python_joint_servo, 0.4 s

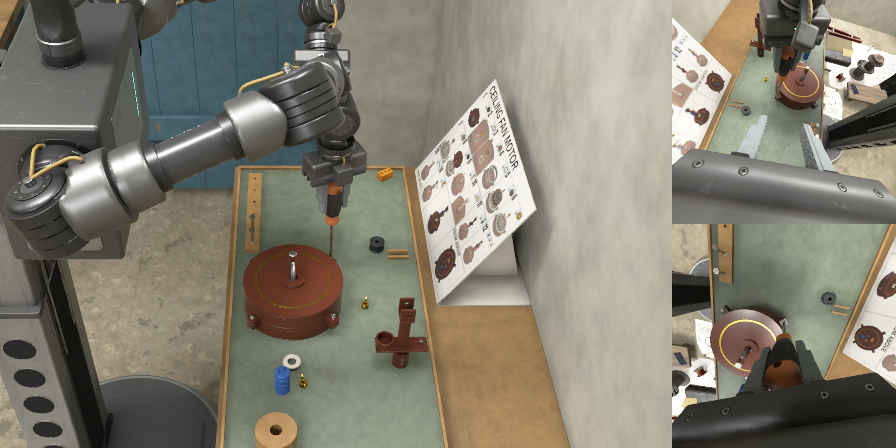R joints 110 -12 -117 86 -61 21 -105, 480 60 209, 0 -1 -100, 91 41 -1, 33. L joints 70 61 -55 115 -72 24 60, 463 244 289, 1 -71 -71, -100 -1 0, 46. Torso joints 811. Base. Camera 405 -1148 1294, 5 73 -69, 100 -4 4
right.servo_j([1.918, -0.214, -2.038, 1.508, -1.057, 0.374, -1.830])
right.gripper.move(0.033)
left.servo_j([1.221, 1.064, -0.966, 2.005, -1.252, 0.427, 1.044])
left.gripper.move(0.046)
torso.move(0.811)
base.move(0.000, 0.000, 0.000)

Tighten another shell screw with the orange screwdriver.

right.servo_j([1.833, -0.182, -1.910, 1.474, -1.212, 0.299, -1.083])
right.gripper.move(0.000)
